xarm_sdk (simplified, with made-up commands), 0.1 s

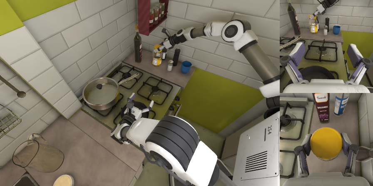R 804 -508 178, 77 9 -63, 11 -99 -1, 65. L 629 -14 221, 9 -100 -2, -100 -9 0, 96. Camera 424 315 773, 34 -50 -80, -84 -54 -2
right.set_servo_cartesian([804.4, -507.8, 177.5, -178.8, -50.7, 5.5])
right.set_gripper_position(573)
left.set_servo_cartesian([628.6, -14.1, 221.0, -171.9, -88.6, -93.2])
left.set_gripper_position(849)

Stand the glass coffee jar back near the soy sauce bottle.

right.set_servo_cartesian([821.2, -503.6, 164.0, -179.2, -50.9, 5.6])
right.set_gripper_position(490)
left.set_servo_cartesian([628.4, -13.8, 221.1, -171.2, -88.6, -94.0])
